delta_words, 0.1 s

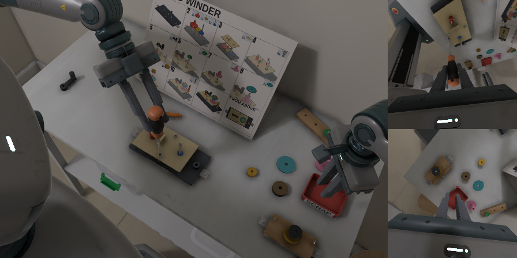R 318 722 301, 0 100 0, -9 0 100, 20. L -69 647 424, 40 75 -53, 79 0 61, 33. Base. Camera 850, 2 85 53, 100 -3 0

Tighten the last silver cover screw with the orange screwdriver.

R right 0 tipaway 0 L left 1 down 1 away 1 tipaway 0 close 10
